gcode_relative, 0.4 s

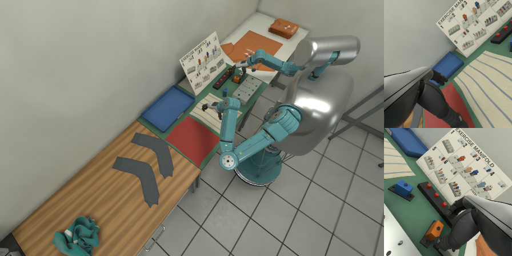R 504 -209 80, 0 0 -100, 98 19 0, 58, tips 15 10 124, 21 83 125, 4 83 125. L 425 259 158, 0 0 -100, -100 0 0, 96, tips 15 12 123, 21 -106 124, 4 -106 125. Base. Camera 141 807 1064, 31 -37 -87, -78 -62 -1

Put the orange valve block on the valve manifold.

T1 G91 G1 X0.2 Y0.1 Z-17.2 A0.0 B0.7 C-0.5 S46.5
T1 M100 (thumb) 0.1 6.6 0.2
T1 M100 (index) 0.0 -5.4 0.1
T1 M100 (middle) 0.0 -5.3 0.3
